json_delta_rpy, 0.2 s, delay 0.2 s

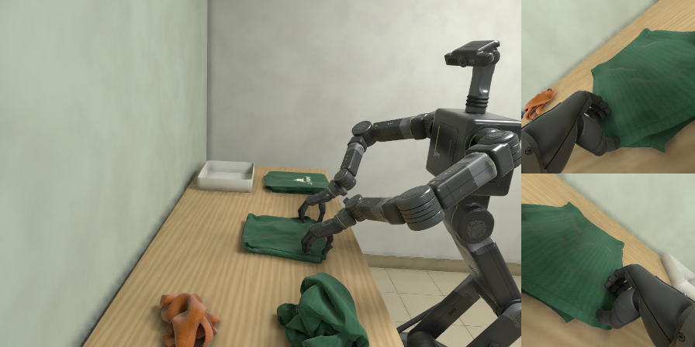R 486 -173 24, 12 7 -99, 99 -1 12, 45, tips 15 18 125, 21 77 126, 4 78 125, -13 76 122, -28 78 109. L 490 79 23, 12 -7 -99, -99 1 -12, 45, tips 15 -17 124, 21 -78 125, 4 -78 125, -13 -76 122, -28 -78 110. Base. Camera 669 1338 678, 2 -96 -29, -100 -4 5

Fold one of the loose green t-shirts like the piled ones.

{"right": {"position": {"x": 1.7, "y": -0.1, "z": -0.1}, "grip": 0.00, "thumb": {"thumb_x": 0.2, "thumb_y": 5.0, "thumb_z": -1.8}, "index": {"index_x": 0.0, "index_y": -3.7, "index_z": -1.1}, "middle": {"middle_x": -0.3, "middle_y": -4.3, "middle_z": -0.3}, "ring": {"ring_x": 0.0, "ring_y": -3.9, "ring_z": 0.0}, "little": {"little_x": 0.0, "little_y": -2.9, "little_z": 0.0}}, "left": {"position": {"x": 1.5, "y": 0.2, "z": -0.2}, "grip": 0.01, "thumb": {"thumb_x": 1.0, "thumb_y": -8.1, "thumb_z": -3.4}, "index": {"index_x": 0.0, "index_y": 7.3, "index_z": -2.1}, "middle": {"middle_x": 0.0, "middle_y": 5.9, "middle_z": -1.5}, "ring": {"ring_x": 0.0, "ring_y": 5.3, "ring_z": 0.0}, "little": {"little_x": 0.0, "little_y": 4.0, "little_z": 0.0}}}
